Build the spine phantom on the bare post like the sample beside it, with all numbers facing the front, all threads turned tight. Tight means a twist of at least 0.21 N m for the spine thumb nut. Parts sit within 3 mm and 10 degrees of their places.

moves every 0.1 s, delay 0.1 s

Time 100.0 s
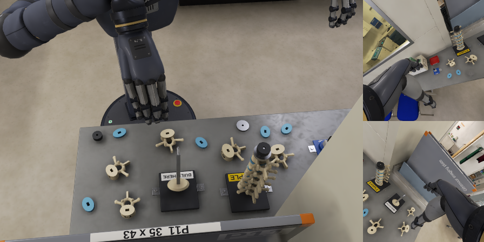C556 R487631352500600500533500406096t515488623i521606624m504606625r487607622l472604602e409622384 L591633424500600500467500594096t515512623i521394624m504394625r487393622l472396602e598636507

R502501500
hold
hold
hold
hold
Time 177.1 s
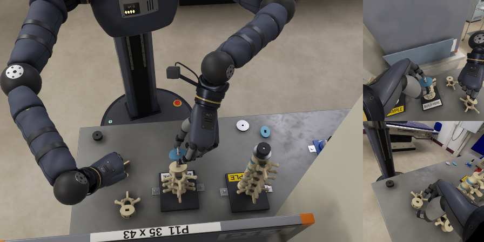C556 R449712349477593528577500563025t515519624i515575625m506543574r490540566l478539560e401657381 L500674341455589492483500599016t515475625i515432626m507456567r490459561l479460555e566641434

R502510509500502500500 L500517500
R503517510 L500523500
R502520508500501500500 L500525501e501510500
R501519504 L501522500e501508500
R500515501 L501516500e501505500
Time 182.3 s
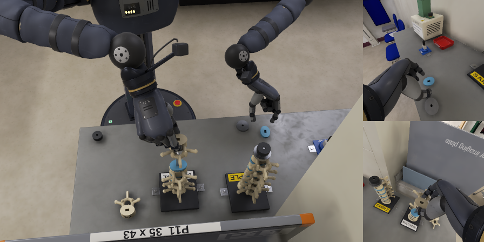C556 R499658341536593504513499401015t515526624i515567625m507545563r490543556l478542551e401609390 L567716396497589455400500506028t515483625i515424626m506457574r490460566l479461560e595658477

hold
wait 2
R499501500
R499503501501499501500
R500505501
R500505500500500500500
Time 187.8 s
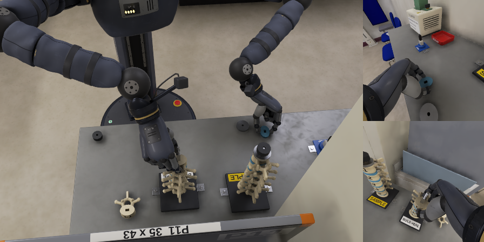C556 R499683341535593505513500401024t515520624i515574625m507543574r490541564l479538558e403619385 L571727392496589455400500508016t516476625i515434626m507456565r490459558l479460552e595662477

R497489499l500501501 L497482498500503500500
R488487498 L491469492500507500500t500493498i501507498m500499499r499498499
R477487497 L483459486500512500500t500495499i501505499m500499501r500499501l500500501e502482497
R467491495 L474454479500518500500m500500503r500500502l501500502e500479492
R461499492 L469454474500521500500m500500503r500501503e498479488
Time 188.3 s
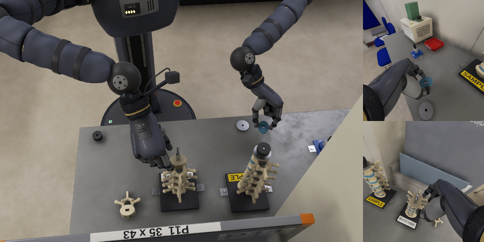C556 R491677340535593505513500401024t515520624i515574625m507543574r490541566l478539559e394617387 L564710387488589456403500526017t515476624i515433626m507456565r490458557l478459552e595655476

R460513489 L466455472500522500500m500500503l501501502
R462526487500500501500e472513504 L464456471500523500500
R464538485e478517502 L464457471500523500500
R467543484 L464457471500523500500
R469545484 L462458471500523500500
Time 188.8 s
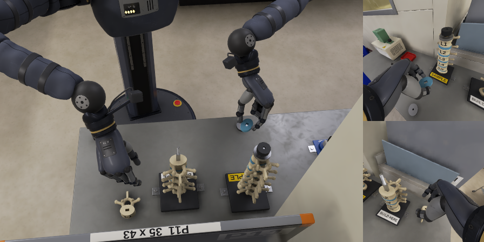C556 R471691333535594505513500401024t515520624i515574625m507543574r490541566l478539559e380625389 L544687372472589465422500563017t515476624i515433626m507456567r490458560l479460554e592645466

R472544485500501501500 L461459471499523501500t501492499i501507499
R478538489e494517499 L461460470499524501500t501493499i501506499m500500499l500499499e484482474
R485531493e497513499 L461462469500525500500i501507498r500500499e480482471
R492521496e499510499 L459465468500525500500t501492499i501508498e476487467
R496515498e500507499 L457470466499526500500t501491498i501509498m500500498r500499498l500500499e471492464
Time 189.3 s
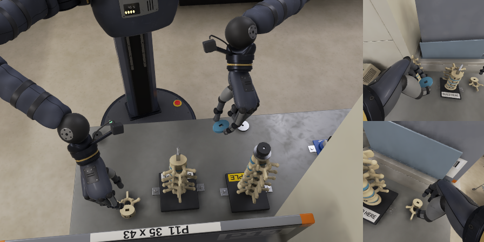C556 R461710328534594505512500401024t515520624i515574625m507543574r490541566l478539559e377634388 L522666356459589481457499590016t516476625i515433626m507456566r490458559l478459553e582636450

R499507499 L456479466499526500500t501490498i501509498l500500498e468495465
L458488468499524500500t500490498m500499498r500499498l500499498
L465497476499518500500m500499498r500499498
L475506484500511500500
L485509492500506500500
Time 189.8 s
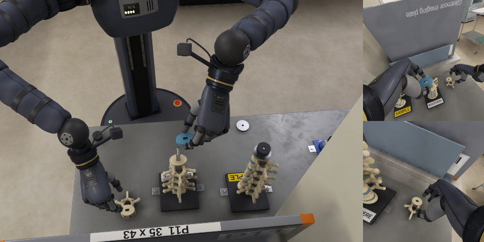C556 R460712327534594505512500401024t515520624i515574625m507543574r490541566l478539559e377635388 L503660343455589496492500600016t515475625i515433626m507455564r490457557l478458551e568636436

L492507497t501493498i501507498
L497504500t500495499i500505499m500501502r500501502l501501501
Lm500501503l501501502
Lm500501503r500501503l501501503
Lt501495499m500500503
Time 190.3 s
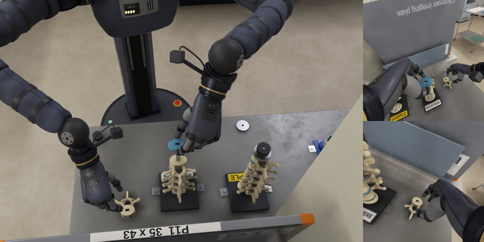C556 R460712327534594504512500401024t515520624i515574625m507543574r490541566l478539559e377635388 L500663341455589498495500600016t515476625i515433626m507456565r490458558l478459553e564638433

hold
L500501500
L501502500500499500500
L501504500
L500505500
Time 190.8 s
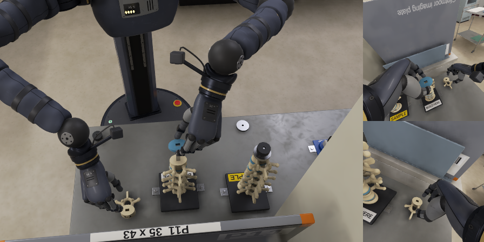C556 R460712327534594504512500401024t515520624i515574625m507543574r490541566l478539559e377635388 L500664341455589498494500600016t516476624i515433626m507456567r490458560l479459554e564638433

L500506501
L500505501
L500505500
L499505500
L500506500
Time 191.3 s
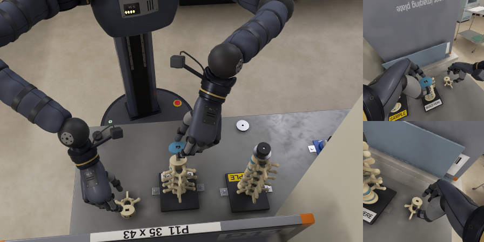C556 R460712327534594504512500401024t515520624i515574625m507543574r490541566l478539559e377635388 L500667341455589497494500600016t516476624i515433626m507456568r490458560l479459554e565640433

L500506500
L500505500
L500505501
L500505501
L500505500
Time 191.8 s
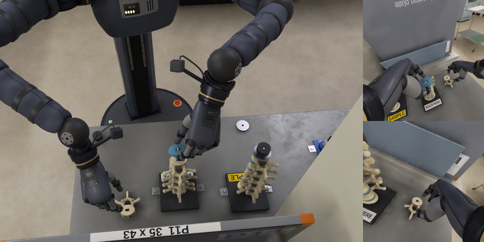C556 R460712327534594504512500401024t515520624i515574625m507543574r490541566l478539559e377635388 L500670341455589498494500600016t516476624i515433626m507456568r490458560l479459554e565642433

L500505500
L500505500
L500505500t499495499r500501501
L500505500e501499501
L500506500
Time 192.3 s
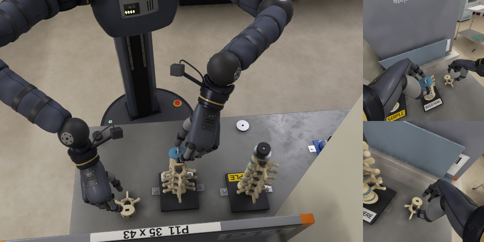C556 R460712327534594504512500401024t515520624i515574625m507543574r490541566l478539559e377635388 L500672341455589498494500600016t515476624i515433626m507456568r490459560l479459554e565643433

L500505501
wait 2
L500500500
hold
R500500500 L500501500
R503502497 L500506500
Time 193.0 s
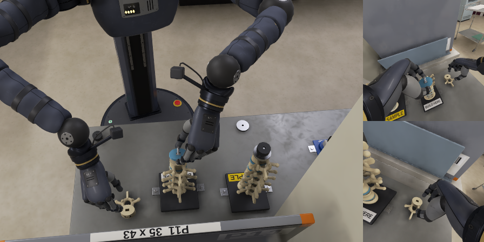C556 R460712327534594504512500401024t515520624i515574625m507543574r490541566l478539559e377635388 L500674341455589498494500600016t515476624i515433626m507456568r490459560l479459554e566643434

R506506494500501500500 L500511501
R508512492500502500500 L500514501
R508518492500502500500 L501512500
R505520495500502500500 L500507500
R503518498
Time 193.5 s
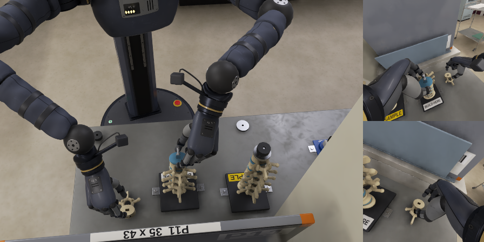C556 R463717324534594504510501401024t515520624i515574625m507543574r490541566l478539559e382638386 L500679341455589498494500600016t515475624i515432626m507456568r490459560l479459554e566646434

R501513500
R500509499
R500505500
hold
Lt501494499i501507498
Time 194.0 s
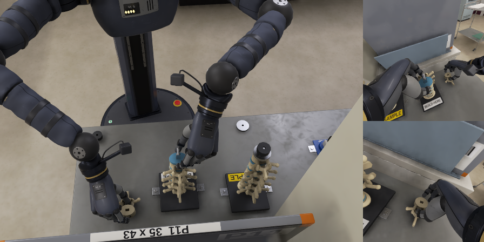C556 R464723324534594504509500400024t515520624i515574625m507543574r490541566l478539559e384643385 L500680341455589498494500600016t515475624i515432626m507456568r490459560l479459554e566646434

Li501508498r500499499
Rt500503500i500496500 Lt501495499i501506499m500500499
Rt500511500i501488500 Lt500498500i500502500m500500499r500500499
Lt500501500i500499500m500500501r500501501
Rt500510500i501489500 Lt500502500i500498500m500500501r500501501
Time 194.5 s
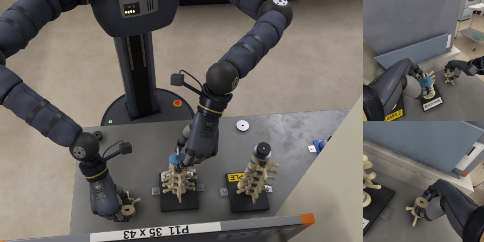C556 R464723324534594504509500400015t515526624i515567626m507543574r490541566l478539559e383642385 L500680341455589498494500600017t515476625i515432626m507456567r490459560l479459554e566646434

Rt500501500i500496499 Lt499504500i500496500
Rt501507498i501491497m500500498r500500498l500500499 Lt500505500i500496500
Rt501514496i502485495m500500497r500500497l501500497 Li500494500m500500502r500500502l500500502
Rt501516495 Lt500502500i500497500m499501504r500501503l500501504
Rt501518495i502484495m500500497r500500497 Lm499501505
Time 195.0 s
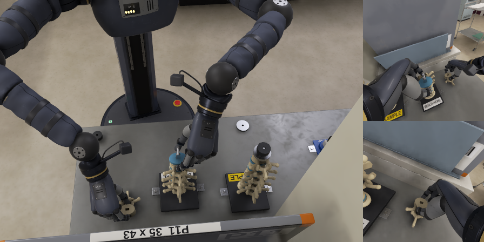C556 R464723324534594504509500400014t515526624i515566625m507544571r490541563l479539557e383642385 L500680341455589498494500600025t515481624i515425626m507456570r490460562l478460556e566646434

Rm500500497r500500497l501501498 Lr500500502
Rm500500497l501501498 Lm500500502r500500502l500500501
Rt502516496m500500497r500500497l500500498 Lm500499502l500500501
Rm500500497l500500498 Lr500500502
hold
Rm500500497r500501497l500501498
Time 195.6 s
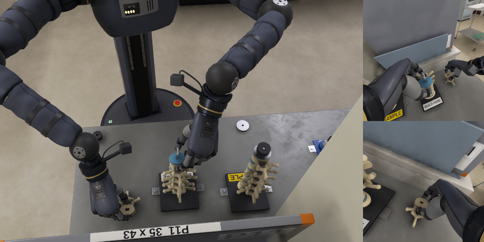C556 R464723324534594504509500400014t515526624i515566625m507544566r490541559l479540553e383642385 L500680341455589498494500600026t515481624i515425626m506456574r490460566l478460559e566646434

R500499500 L501499501t500503500i500497500
R499494501500502500500 L504495501t500504500i500496500
R499488501499505500500m500501499r500501499l500501499e498494501 L509491503
R499487502499511500500e499493501 L518490510500499498500
R498490503500517500500e501497500 L526492519500498496500
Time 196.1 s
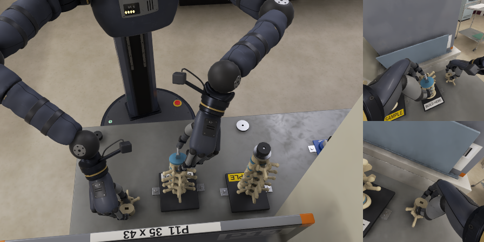C556 R463720324534594501504500400014t515526624i515566625m507544563r490542557l478541551e383641385 L503678342455589497494500600031t515485624i515422626m506456574r490460566l478460559e569645436

R497493505500523500500e506499498 L532499530500497494500
R496495506500527500500e512499496 L534507539501495493500
R496497506500529500500 L533516544502494491500
R496499505500530500500 L531522544502495490500
R497500505500530500500 L529527542502495490500e523500533
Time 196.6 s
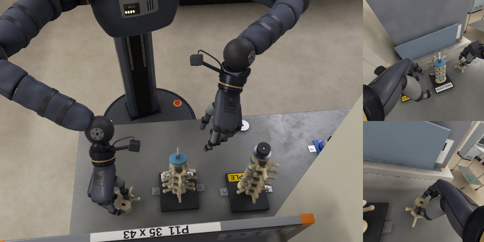C556 R462717325532594487464500407014t515526624i515566625m507545563r490542556l478541551e387641384 L518680358466594495487500599031t515485624i515421626m506456574r490460566l478460559e581643449

R496501505500529500500t501517495r499501499 L528530540502494490500
R497501505501529500500e528503494 L528532538502494490500
R497502504501529501500e529503495 L527534538503494490500
R498503504500528501500e528507496 L527535538503495491500
R498505504500525500500e524510497 L527536537503495491500
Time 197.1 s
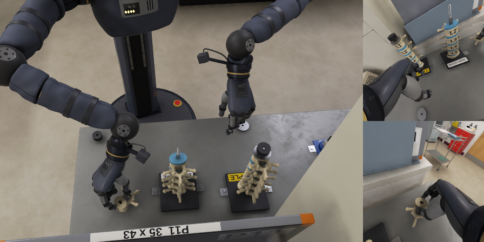C556 R459718328519594472418500443014t515526624i515566625m507545563r490543556l478542551e402644381 L536698382486599496475501597031t515485624i515421626m506456574r490460566l478460559e593646469

R499507503500519500500e520509498 L525535535503495492500
R499509502500514500500e515507499 L521535533503496493500
R499510501500508500500 L516532527502497494500
R499508501 L512527519502498496500
R500505500 L507520511501499498500
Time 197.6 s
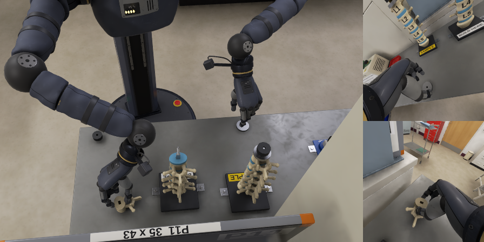C556 R458722329511594468405500468014t515526624i515566625m507545563r489543556l478542551e409648380 L548716399498600499468500595031t515485624i515421626m506456574r490460566l478460559e597652480

L502514505501499499500
R500500500 L500507502500499499500
hold
hold
hold
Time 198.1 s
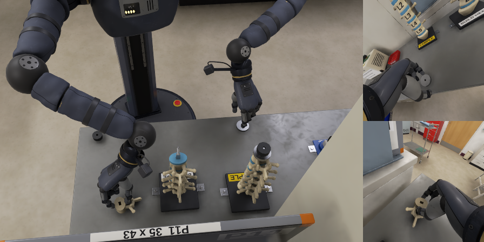C556 R458723329511594468406500467014t515526624i515566625m507545563r489543556l478542551e409648380 L549721401500600500467500594031t515485624i515421626m506456574r490460566l478460559e597654481

hold
hold
L500499499
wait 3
Rt500508498i501492498
Rt499500500i500499500
Rt500499500i500502500
Rt500498500i500503500
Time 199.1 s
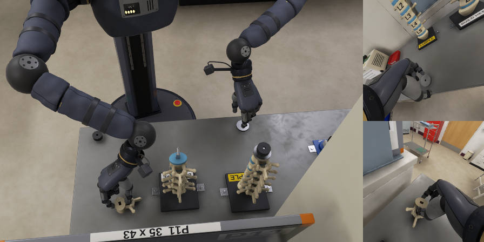C556 R458723329511594468406500467016t515525624i515567626m507545563r489543556l478542551e409648380 L549721400500600500467500594031t515485624i515421626m506456574r490460566l478460559e597654480

Rt500497500i500504500
Rt500492500i500508500m500499503r500499502l500499501
Rt500490500i500511500m500499506r501497503l501497503
Rm499498507r500498506l501498505
Rm499500506r500499504
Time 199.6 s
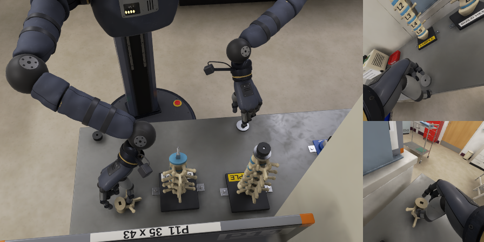C556 R458723329511594468406500467029t514516624i515578626m507544567r490541558l478539553e409648380 L549721400500600500467500594031t515485624i515421626m506456574r490460566l478460559e597654480

Rm499500505
Rr500500502l500500502
Rm500500502r500500502
Rr500500502l500500502
R500499500r500500502
R500495500m500500501r500500502l501500502
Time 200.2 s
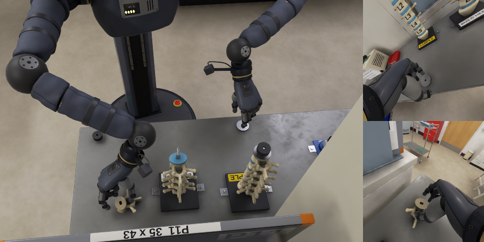C556 R458723329511594468406500467033t515513624i515580626m506543574r490541563l478539557e409648380 L549721400500600500467500594031t515485624i515421626m506456574r490460566l478460559e597654480

R500488500r500500502
R499484500500497500500
R498484500500491499500
R497487500500484497500
R496489499501477496500
